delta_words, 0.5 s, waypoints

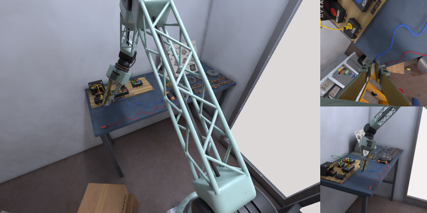R -357 618 710, -48 79 -38, 85 30 -44, 10. Base. Camera 744, 0 68 73, 100 0 0

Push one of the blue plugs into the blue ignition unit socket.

R left 2 up 31 away 89 tipaway 28 ccw 19 tipright 8 close 10 B500500500
